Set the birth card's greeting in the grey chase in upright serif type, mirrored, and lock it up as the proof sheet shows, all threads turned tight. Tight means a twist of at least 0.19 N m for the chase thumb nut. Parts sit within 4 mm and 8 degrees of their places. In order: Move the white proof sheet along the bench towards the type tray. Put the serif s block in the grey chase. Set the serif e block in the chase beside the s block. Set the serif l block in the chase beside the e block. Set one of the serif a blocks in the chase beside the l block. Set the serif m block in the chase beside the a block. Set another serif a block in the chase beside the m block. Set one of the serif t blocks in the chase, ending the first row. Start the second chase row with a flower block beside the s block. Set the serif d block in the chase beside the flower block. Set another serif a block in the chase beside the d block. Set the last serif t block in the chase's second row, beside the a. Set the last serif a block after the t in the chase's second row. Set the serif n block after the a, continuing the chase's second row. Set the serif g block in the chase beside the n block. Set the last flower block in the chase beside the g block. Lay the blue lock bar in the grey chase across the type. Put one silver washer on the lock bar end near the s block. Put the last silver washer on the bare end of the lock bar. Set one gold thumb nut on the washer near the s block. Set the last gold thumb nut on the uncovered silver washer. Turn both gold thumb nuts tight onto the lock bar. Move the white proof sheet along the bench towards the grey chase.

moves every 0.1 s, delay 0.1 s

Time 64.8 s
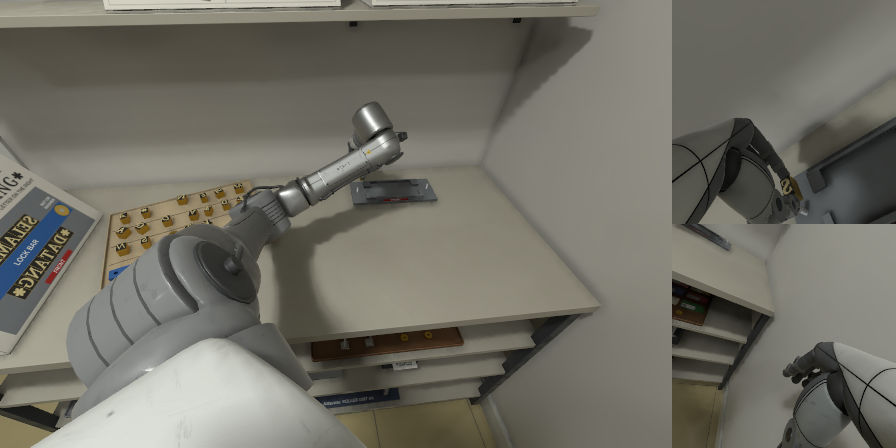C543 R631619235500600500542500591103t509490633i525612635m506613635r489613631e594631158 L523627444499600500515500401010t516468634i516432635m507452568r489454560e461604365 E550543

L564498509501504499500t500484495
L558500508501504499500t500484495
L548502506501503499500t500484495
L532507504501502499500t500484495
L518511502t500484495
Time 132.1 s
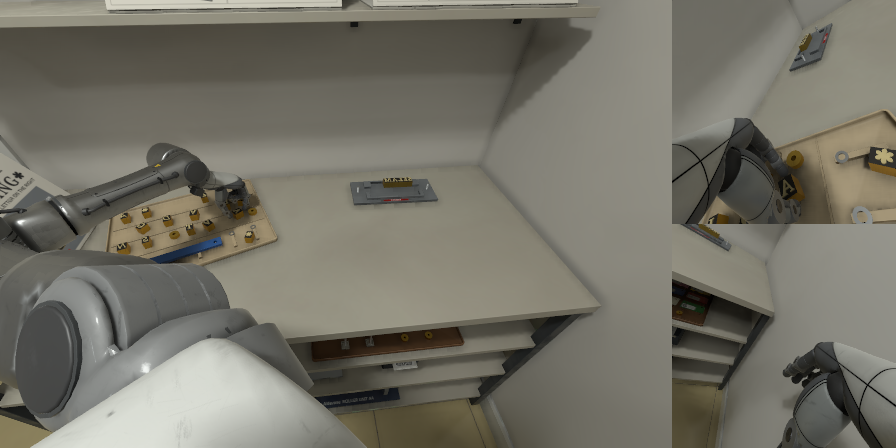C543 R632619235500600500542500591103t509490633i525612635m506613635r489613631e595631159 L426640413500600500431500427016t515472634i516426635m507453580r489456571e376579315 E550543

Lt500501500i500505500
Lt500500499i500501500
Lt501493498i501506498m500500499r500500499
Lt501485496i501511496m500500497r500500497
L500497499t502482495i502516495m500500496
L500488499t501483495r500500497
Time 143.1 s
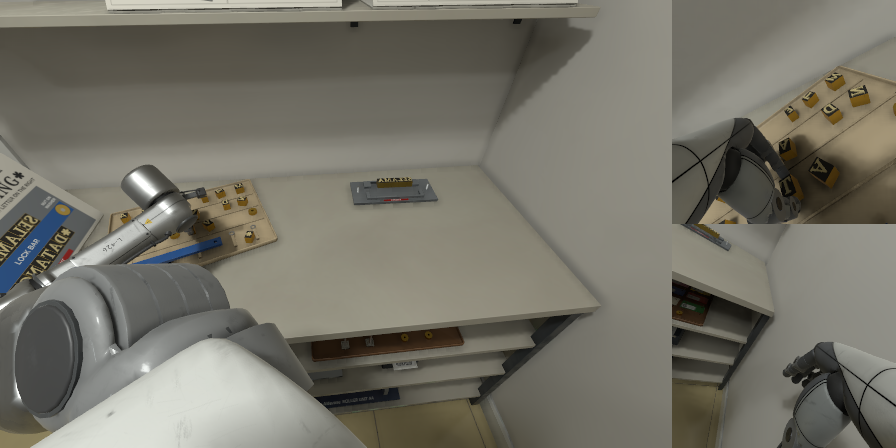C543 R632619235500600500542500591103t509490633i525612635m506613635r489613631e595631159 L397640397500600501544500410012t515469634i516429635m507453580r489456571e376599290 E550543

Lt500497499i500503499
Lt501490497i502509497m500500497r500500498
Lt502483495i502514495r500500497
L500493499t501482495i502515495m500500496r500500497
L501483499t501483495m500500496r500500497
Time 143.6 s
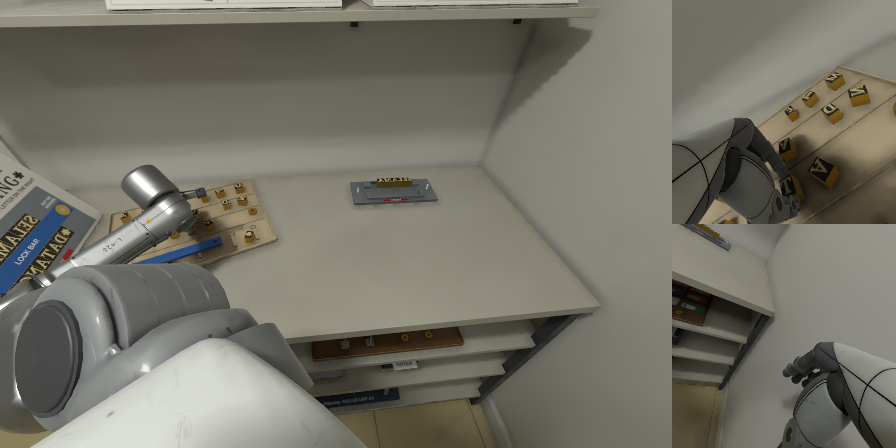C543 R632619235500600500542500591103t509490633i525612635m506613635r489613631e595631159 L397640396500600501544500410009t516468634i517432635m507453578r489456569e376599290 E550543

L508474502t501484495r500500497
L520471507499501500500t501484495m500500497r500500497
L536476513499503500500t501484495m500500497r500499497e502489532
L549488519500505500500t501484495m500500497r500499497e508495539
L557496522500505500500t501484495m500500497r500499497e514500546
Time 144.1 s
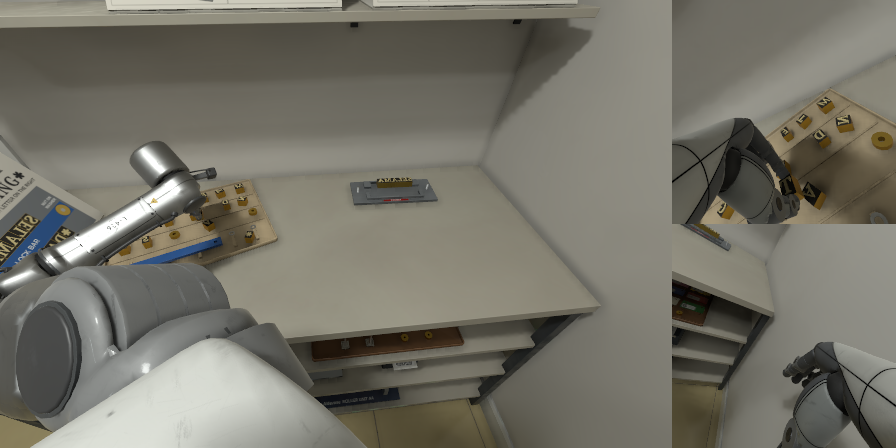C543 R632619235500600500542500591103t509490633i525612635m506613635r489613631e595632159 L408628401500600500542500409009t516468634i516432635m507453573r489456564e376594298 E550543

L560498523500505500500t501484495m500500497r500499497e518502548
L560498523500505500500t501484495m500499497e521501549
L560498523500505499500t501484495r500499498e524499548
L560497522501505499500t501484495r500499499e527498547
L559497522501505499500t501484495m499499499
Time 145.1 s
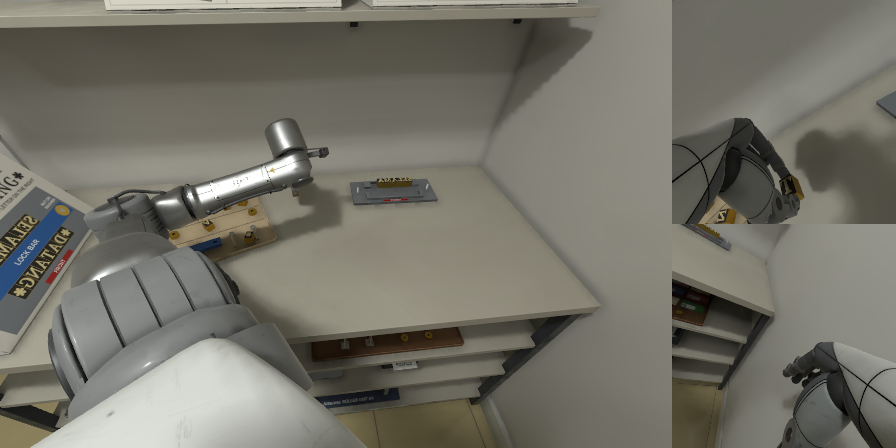C543 R632619235500600500542500591103t509490633i525612635m506613635r489613631e594631159 L472628426499600500524500403010t516467634i517431635m507451568r489454560e404594347 E550543

L561497522501505499500t501484496
L561498523501506499500t501484496e553504529
L561498522501506499500t501484495e555504525
L560498522501505499500t502484495e557504521
L561498522501505499500t502484495e559502518
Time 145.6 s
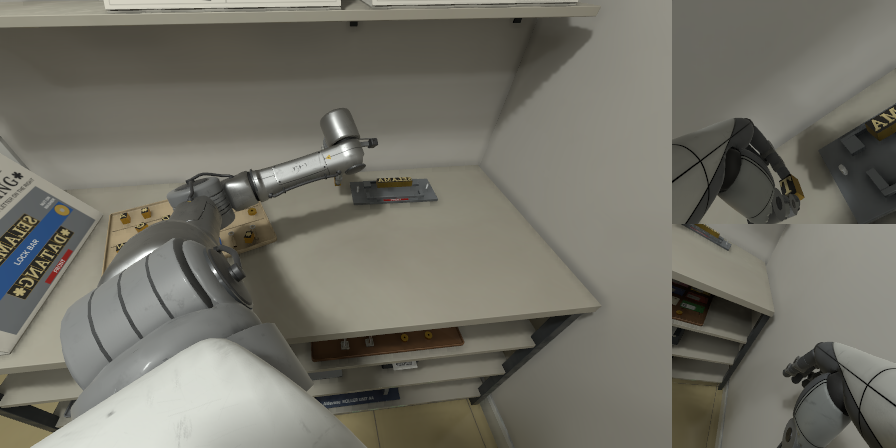C543 R632619235500600500542500591103t509490633i525612635m506613635r489613631e594631158 L503627438499600500515500401010t516467634i517431635m507451568r489454560e431595363 E550543

L557499520501505499500t502484495
L550500517501505499500t502484495
L538504512501504498500t502484495
L524510507t502484495
L511511503501501499500t502484495
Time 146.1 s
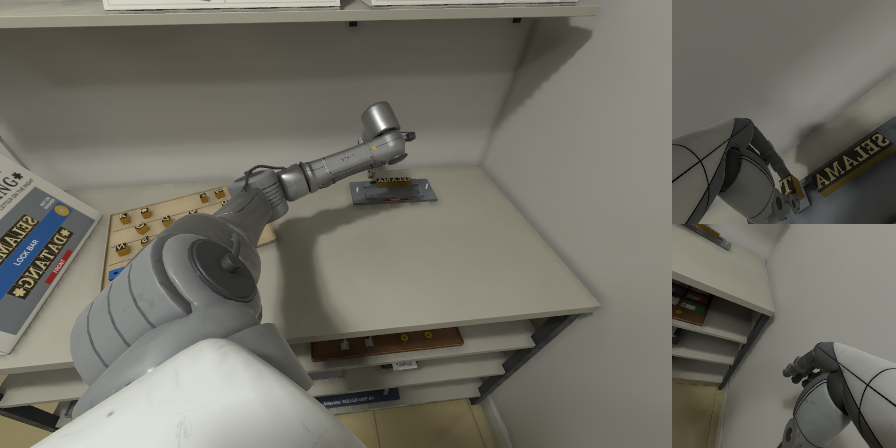C543 R631619235500600500542500591103t509490633i525612635m506613635r489613631e594631158 L528628448500600500508500400010t516467634i517431635m507451568r489454560e458595370 E550543

L504506500t502484495
hold
hold
hold
hold
hold
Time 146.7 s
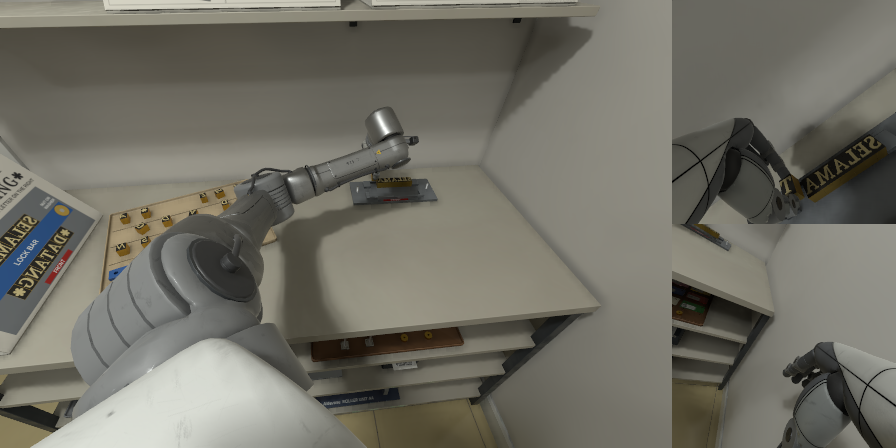C543 R631619235500600500542500591103t509490633i525612635m506613635r489613631e594631158 L530631449500600501508501400010t516467634i517431635m507451568r489454560e461596370 E550543

L499499498
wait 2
L500499499
hold
L500499499
L499503499500499500500
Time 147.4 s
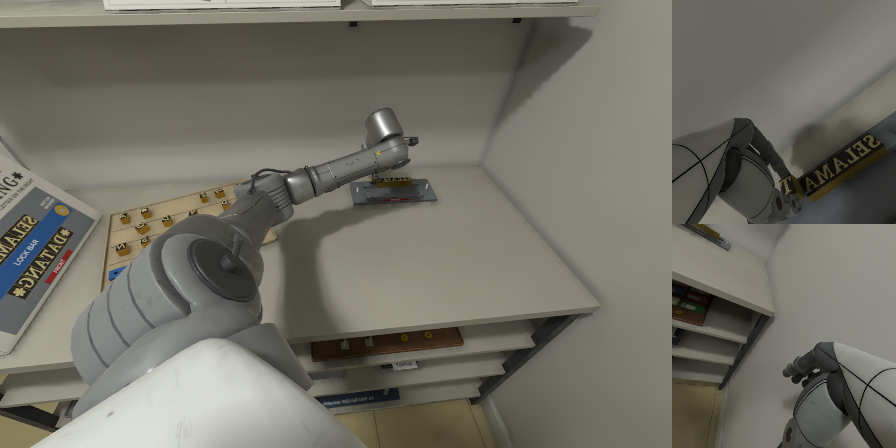C543 R631619235500600500542500591103t509490633i525612635m506613635r489613631e594631158 L530631449500600501508501400010t516467634i517431635m507451568r489454560e461597369 E550543

L499508498499497500500
L500509498
L501506499
L500505499
L500505499
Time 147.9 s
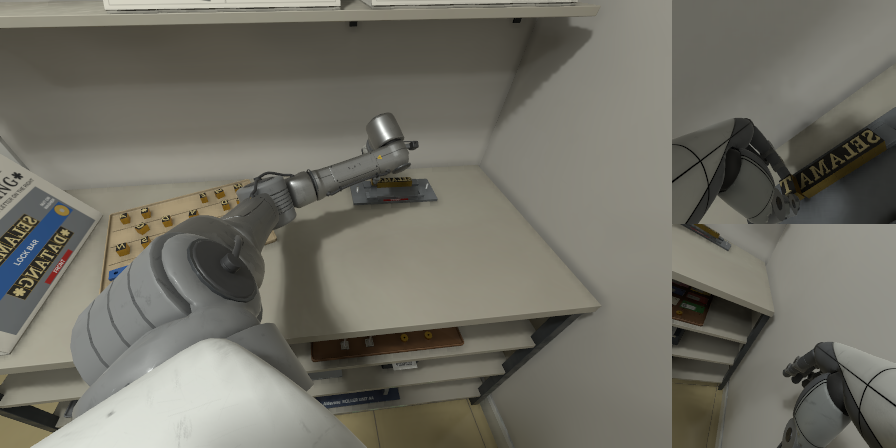C543 R631619235500600500542500591103t509490633i525612635m506613635r489613631e594631158 L530635448500600500510500401010t516467634i517431635m507451568r489454560e462598369 E550543

L499505500
L499503501
L499501501
L500500500
hold
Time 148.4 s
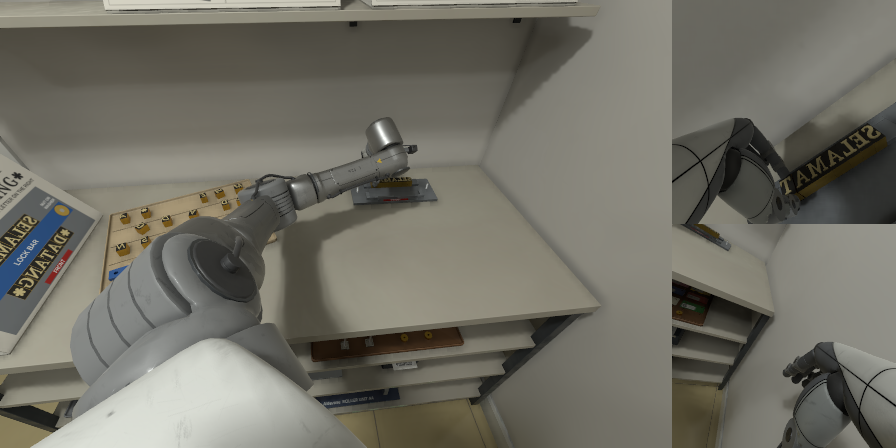C543 R631619235500600500542500591103t509490633i525612635m506613635r489613631e594631158 L530638449500600500510500401010t516468634i517432635m507451568r489454560e463599368 E550543

hold
hold
Lt502491498i501507498
Lt500499500i500500501
Lt500501500i500499500
hold
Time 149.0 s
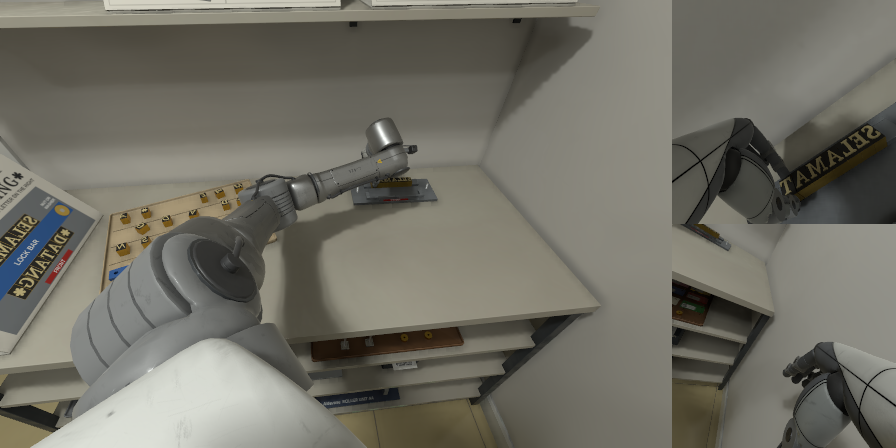C543 R631619235500600500542500591103t509490633i525612635m506613635r489613631e594631158 L530638449500600500510500401011t515469634i517431635m507451568r489454560e463599368 E550543

Lt500500499i500499499
Lt500501500
Lt500502500i500497500
Lt500502500i500498500
hold
Lt500501500i500499500m500501505r500502505
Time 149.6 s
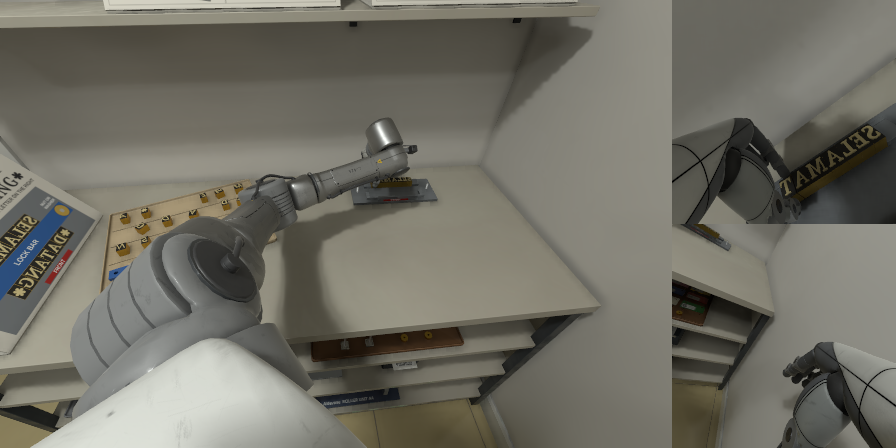C543 R631619235500600500542500591103t509490633i525612635m506613635r489613631e594631158 L530638449500600500510500401016t515472634i517428635m507451568r489454560e463599368 E550543

Lt500501500i499498500m500502508r500503507
Lm500501509r500503507
L499492499m500500506r500501506
L498482498m500500505r500500504
L490476492m500500502
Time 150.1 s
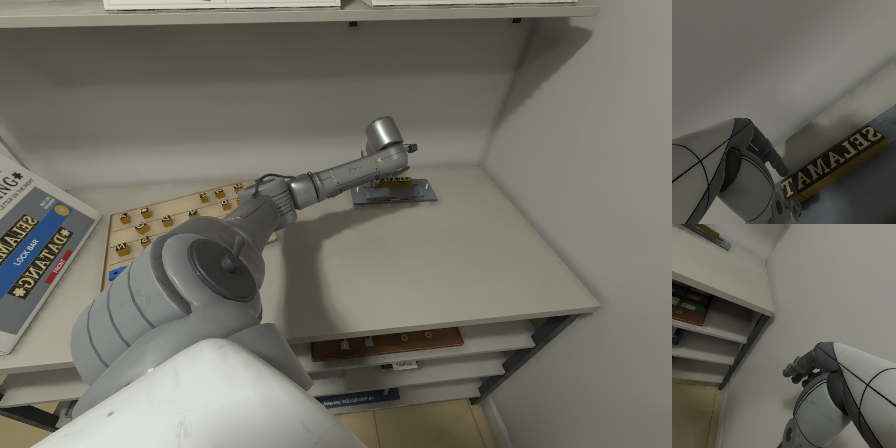C543 R631619235500600500542500591103t509490633i525612635m506613635r489613631e594631158 L530636449500600500510500401018t515473634i516425635m507453577r489457569e463599368 E550543

L475478482500501501500m500500502e468493500
L459484473500502500500r500500501
L448493466500503500500
L444498462499504500500
L443500461499504501500
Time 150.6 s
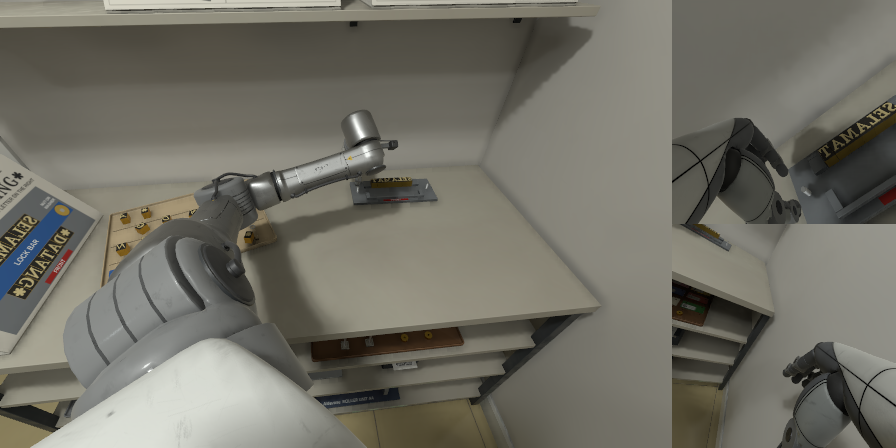C543 R631619235500600500542500591103t509490633i525612635m506613635r489613631e594631158 L512629437501600502507501400017t515473634i516425635m507453580r489457571e442597366 E550543

L443500461499503501500
L443499461499503501500e438487470
L443499461498503500500e440485465
L442500461498503500500
L443500461499503501500
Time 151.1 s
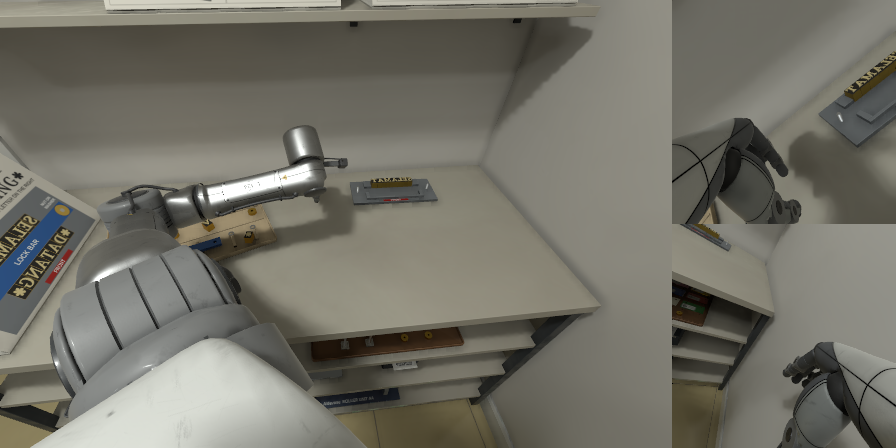C543 R632619235500600500542500591103t509490633i525612635m506613635r489613631e594632159 L483629417501600501501501400017t515473634i516425635m507453580r489457571e408593350 E550543

L443500460499503501500
L443500461499503501500
L443500461499503501500
L447501463499503501500
L452502468500503501500e473494443
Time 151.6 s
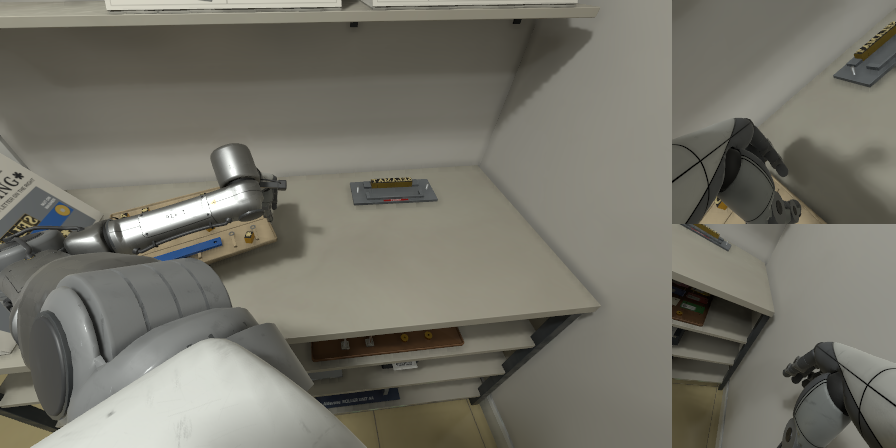C543 R632619235500600500542500591103t509490633i525612635m506613635r489613631e594631159 L453629397501600501495501400017t515473634i516425635m507453580r489457571e383592321 E550543

L464507476e482495455
L479515485
L491515493
L497509498499500500500
L499501499
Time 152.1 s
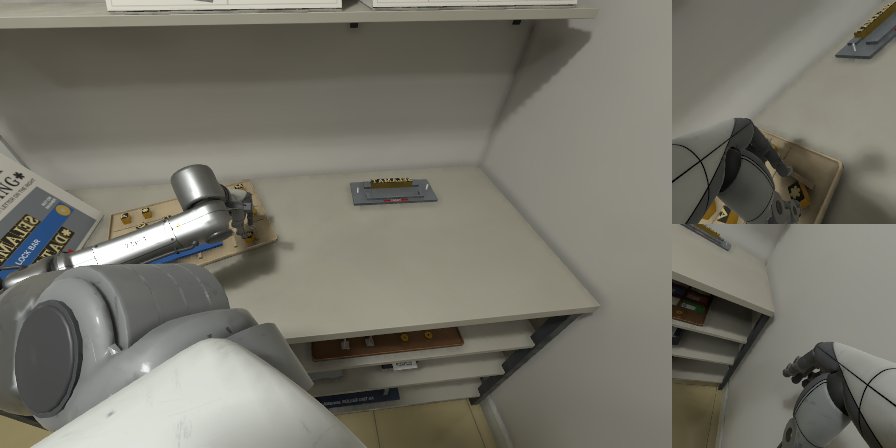C543 R632620235500600500542500591103t509490633i525612635m506613635r489613631e595632159 L440634389500600501493501400017t515473634i516425635m507453580r489457571e375592301 E550543

hold
hold
hold
L500504499
L500509499500501500500
L499512499
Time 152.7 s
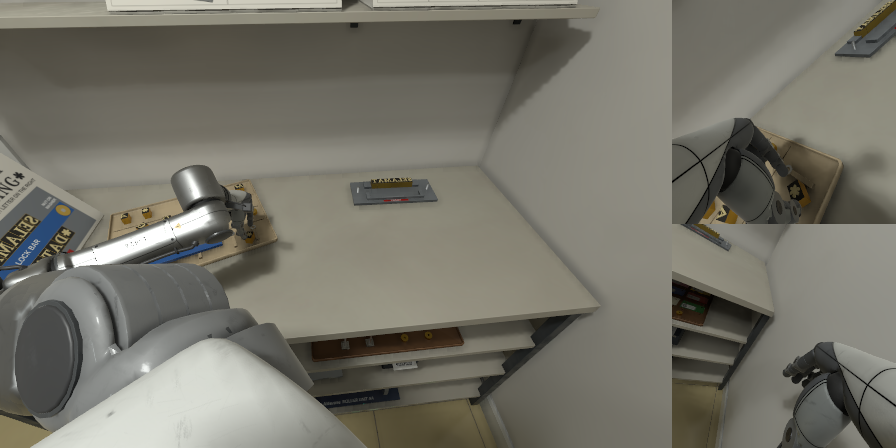C543 R632620235500600500542500591103t509490633i525612635m506613635r489613631e594632159 L440635389500600500493500400017t515473634i516425635m507453580r489457571e375592300 E550543

L499511500
L500507500
L500503499
hold
hold
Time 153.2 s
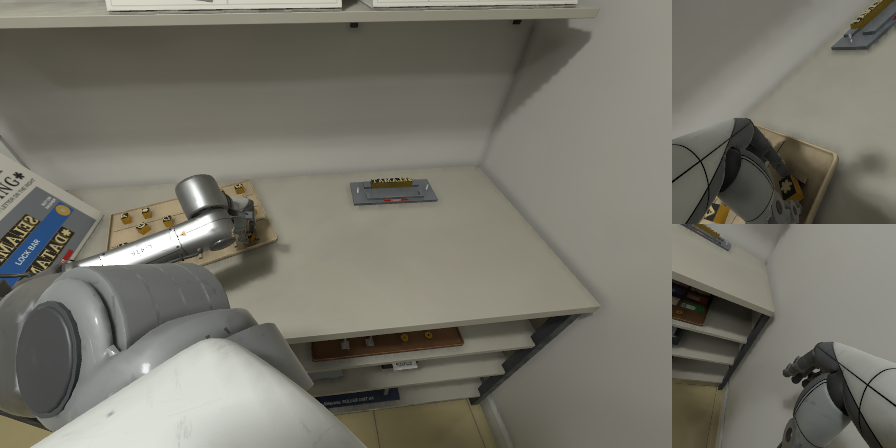C543 R632620235500600500542500591103t509490633i525612635m506613635r489613631e594632159 L440640389500600500492500400017t515473634i516425635m507453580r489457571e376595299 E550543

hold
Lt501497500i500502500
Lt501496500i500503500
hold
Lt501497500i500503500
Lt501497500i500503500
Li500503500
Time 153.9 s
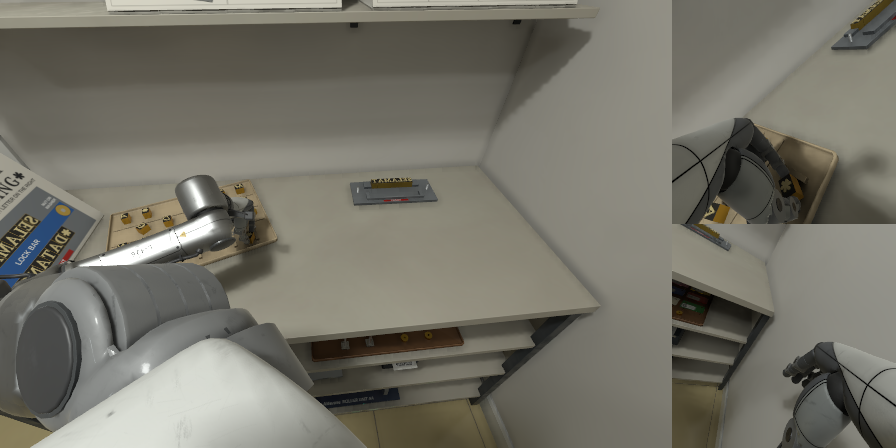C543 R632620235500600500542500591103t509490633i525612635m506613635r489613631e594632159 L440640389500600500492500400012t515469634i517428635m507453580r489457571e376595299 E550543

Lt500502500i500504500
Lt500496499i500504499r500500499
Lt501489497i501510497m500500497r500500497
Lt502482495i502514495
L500493499t501483495m500500496r500500497
L500482499t501484496i502514496m500500497r500500497
L507474502t501484496m500500497r500500497
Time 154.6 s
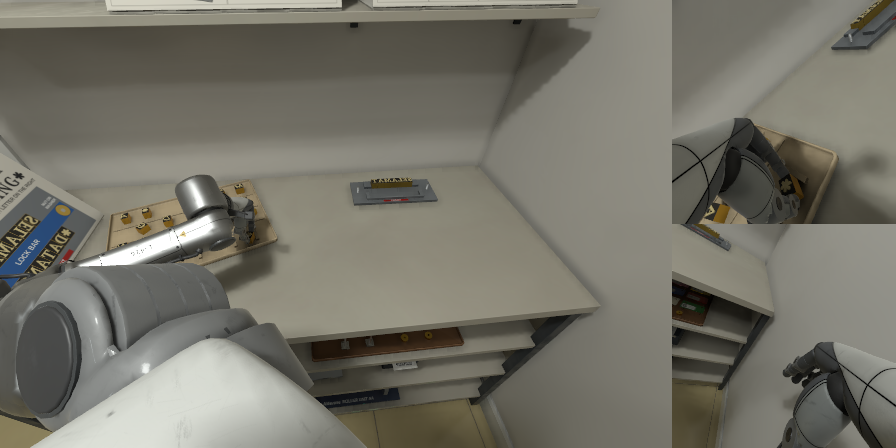C543 R632620235500600500542500591103t509490633i525612635m506613635r489613631e595632159 L440639389500600500492500400009t516467634i517431635m507453577r489457568e376595299 E550543

L521471508500499500500t501484496m500500497r500500497
L537477514t501485495i502515495m500500497r500499497
L551488520500498500500t501485495m500500497r500499497e523497559
L559496524500498500500t501485495m500500497r500499497
L561497524500498500500t501485495m500500497r500499498
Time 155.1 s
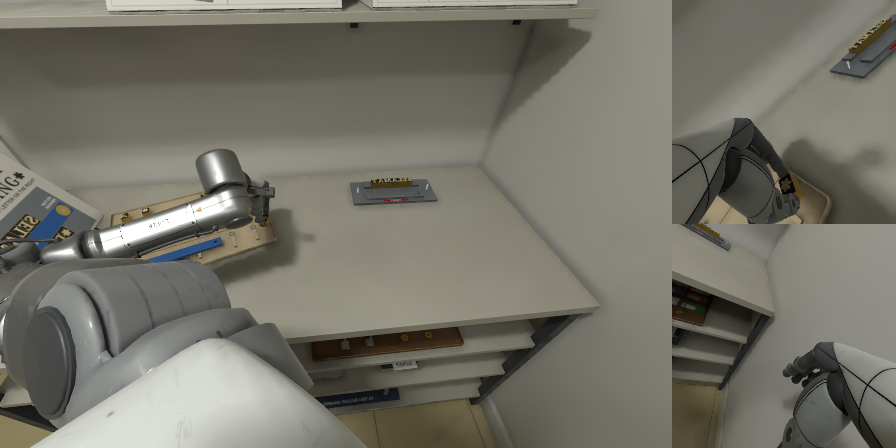C543 R632619235500600500542500591103t509490633i525612635m506613635r489613631e595632159 L455629395500600500494500400009t516467634i516431635m507453572r489456563e381591318 E550543

L561497523500498500500t501485495m500499497r500499498
L561497523501498500500t501485495r500498499
L561497523501498499500t501485496m500499499
L561498523500498499500t501485496
L561498523500498499500t501485496
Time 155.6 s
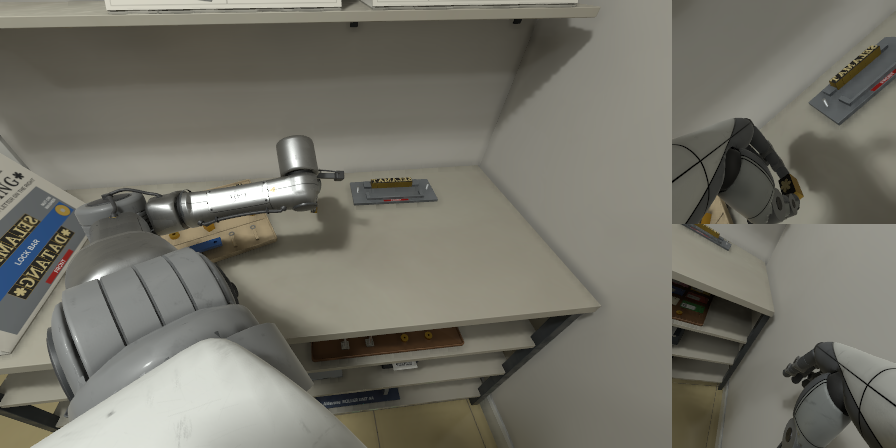C543 R632619235500600500542500591103t509490633i525612635m506613635r489613631e594631159 L487628408499600500498500400009t516467634i516431635m507452568r489454561e405592348 E550543

L561498523t501484495
L561498523501499499500t501484495
L562498522501498499500t501484495
L563498522500498499500t500484495
L562499523501498499500t500485495e568502515
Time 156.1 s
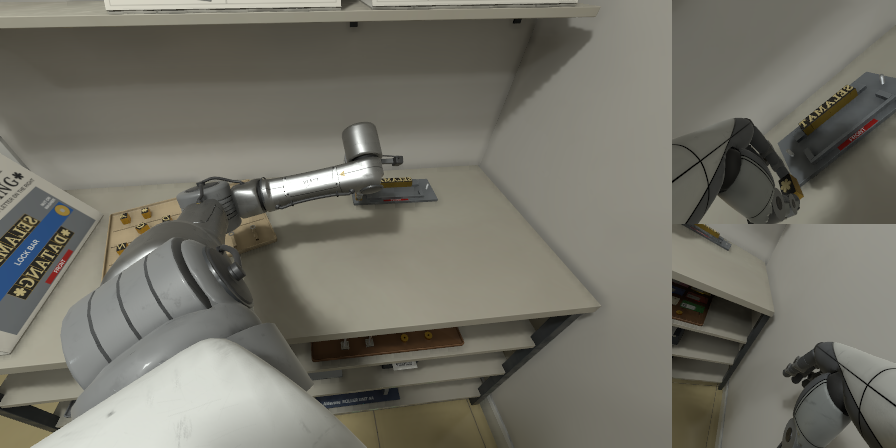C543 R632619235500600500542500591103t509490633i525612635m506613635r489613631e594631158 L519628421499600500502500400009t516467634i516431635m507452568r489453561e438598364 E550543

L562499522501498499500t500485495e567498511
L561499522t500485495e568495507
L558499520501499499500t500484496e565493502
L551500518501499499500t500484496
L539505513501499499500t500484496
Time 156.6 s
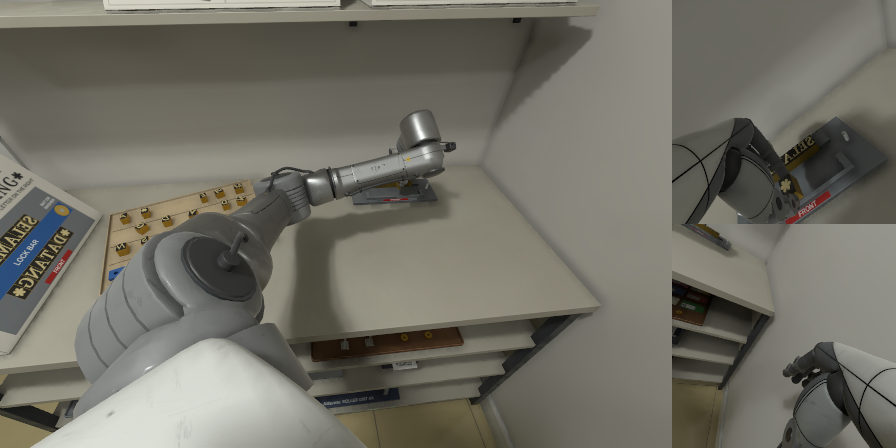C543 R631619235500600500542500591103t509490633i525612635m506613635r489613631e594631158 L551627433499600499506499400009t516467634i516431635m507452568r489453561e474595370 E550543

L524511507t500484495
L512512502t500484495
L504508500t500484495
L500503499501500499500t500484495
Lt500484495
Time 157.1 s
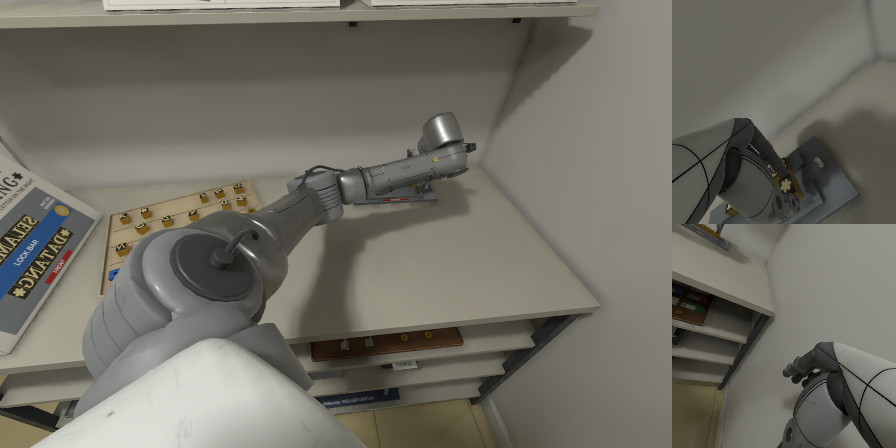C543 R631619235500600500542500591103t509490633i525612635m506613635r489613631e593631158 L563631438499600499507499400009t516467634i516431635m507452568r489453561e488594368 E550543

Lt500484495
Lt500484495
L499500499t500484495
L499505499500501499500t500484495
L499511499t500484495
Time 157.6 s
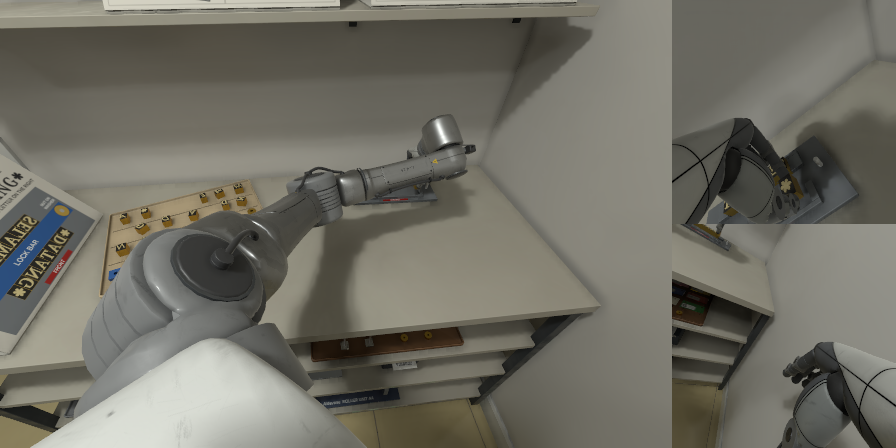C543 R631619235500600500542500591103t509490633i525612635m506613635r489613631e594631158 L563632438500600500507500400009t516467634i516431635m507452568r489453561e487595368 E550543

L499513498500501500500t500484495
L500511498t500484495
L501507498t500484495
L501504497t500484495
Lt500484495
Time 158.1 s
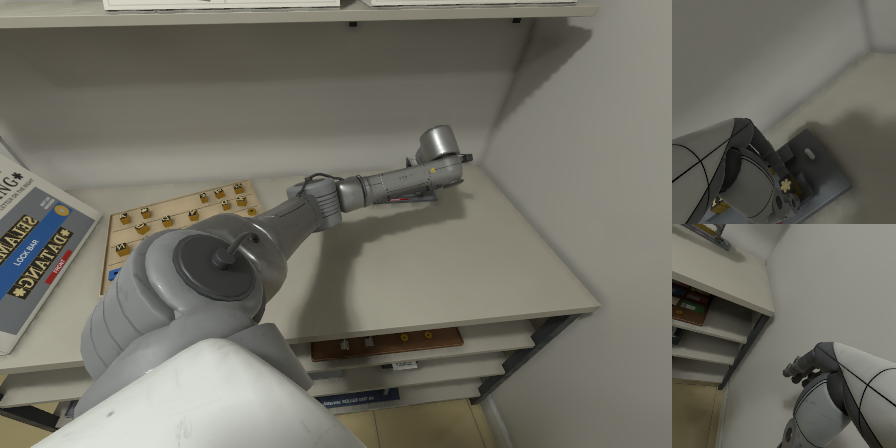C543 R631619235500600500542500591103t509490633i525612635m506613635r489613631e594631158 L563638437500600500506500400009t516467634i516431635m507452568r489453561e487597367 E550543

L500500498t499485495
Lt499486495i503516495
Lt499486495
Lt499486495
Lt499486496
L500499499t499489497i502513497
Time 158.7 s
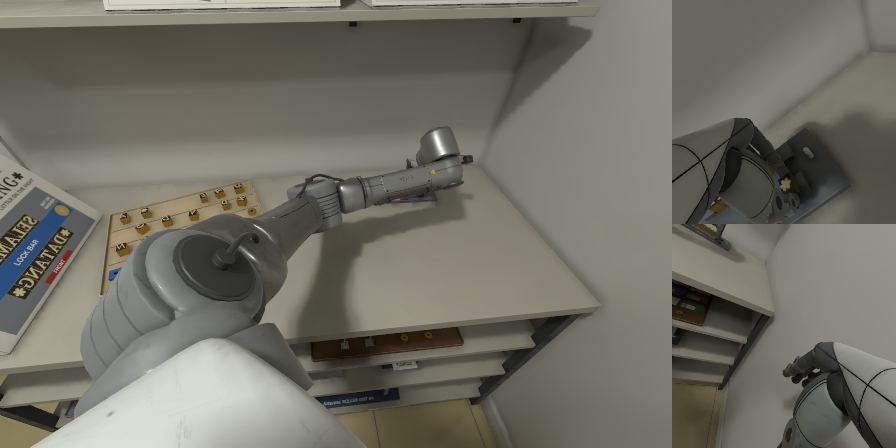C543 R631619235500600500542500591103t509490633i525612635m506613635r489613631e594631158 L563638437500600500506500400009t516466633i517430635m507452568r489453561e487598367 E550543

Lt500496499i501504499
Lt500500499i500499500
Lt500501500
Li500499500
Lt500501500
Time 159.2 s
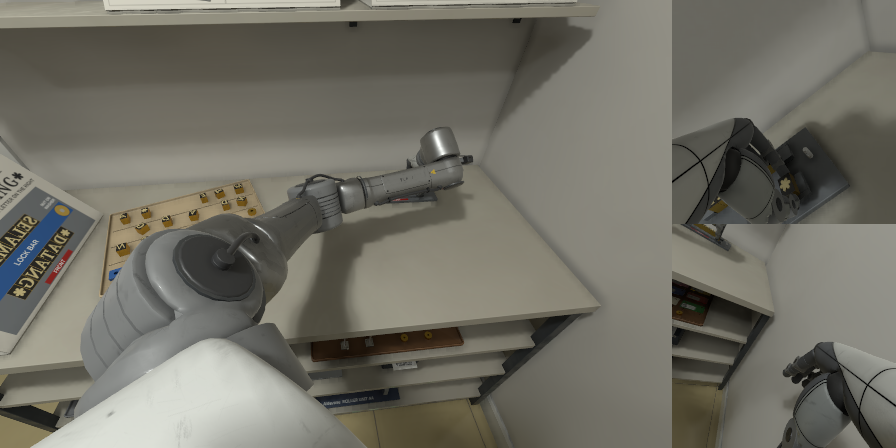C543 R631619235500600500542500591103t509490633i525612635m506613635r489613631e594631158 L564638437500600500506500400011t516467633i517428635m507452568r489453561e488598367 E550543

Lt500502500i500499500
hold
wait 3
Lt500502500m500501505r500502505
L499497499t500503501m500502508r500503507
L498488499m500501509r500503507
